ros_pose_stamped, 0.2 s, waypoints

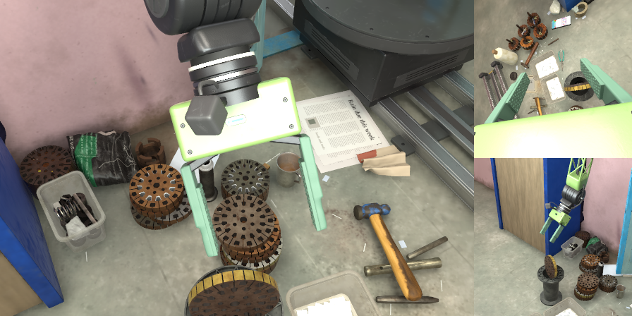R 918 55 481, 45 52 -73, 60 -78 -19, 97. Camera 1135 138 880, -56 -29 -78, -47 88 0
pose: {position: {x: 0.9176, y: 0.0548, z: 0.4805}, orientation: {x: -0.891, y: -0.265, z: -0.312, w: 0.197}}
gripper: {position: 0.0970}

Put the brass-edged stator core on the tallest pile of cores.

pose: {position: {x: 0.9080, y: 0.0577, z: 0.4622}, orientation: {x: -0.886, y: -0.330, z: -0.280, w: 0.169}}
gripper: {position: 0.0939}
